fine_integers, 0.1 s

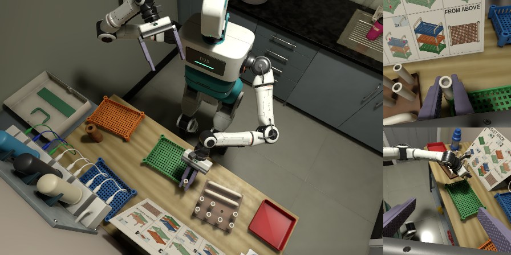R 288 -107 424, 38 59 -71, 84 -54 1, 128. L 642 168 94, 71 -6 -70, -8 -100 0, 19. Base. Camera 862 312 1163, -42 -22 -88, -48 88 1
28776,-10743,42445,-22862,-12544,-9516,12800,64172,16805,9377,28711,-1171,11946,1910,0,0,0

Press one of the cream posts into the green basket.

28851,-10721,42432,-22862,-12546,-9506,12800,64192,16799,7597,28902,-1209,11621,0,-8,2,1
